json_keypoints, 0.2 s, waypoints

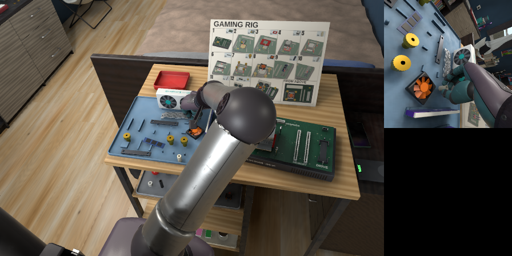R 574 98 35, 33 -8 -94, 23 97 0, 6, tips 15 38 124, 24 59 125, 6 59 125, -10 40 63, -21 39 56. Base. Camera -109 -193 774, 62 28 -73, 33 -94 -8
{"arm": {"points": [533.4, 106.7, 147.5, 570.6, 84.9, 34.8, 576.5, 110.2, 34.8], "thumb": [15.5, 37.5, 124.4], "index": [24.0, 58.5, 125.2], "middle": [6.0, 58.7, 125.3], "ring": [-9.7, 40.1, 62.5], "little": [-20.9, 39.2, 56.2]}, "base": [0.0, 0.0, 0.000]}

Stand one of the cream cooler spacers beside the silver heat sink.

{"arm": {"points": [533.1, 106.2, 157.8, 571.0, 87.3, 45.1, 575.5, 106.8, 45.1], "thumb": [15.9, 42.4, 123.1], "index": [23.6, 56.0, 124.5], "middle": [6.0, 56.0, 124.3], "ring": [-9.7, 41.1, 60.5], "little": [-21.0, 40.2, 55.0]}, "base": [-0.1, -0.2, 0.000]}
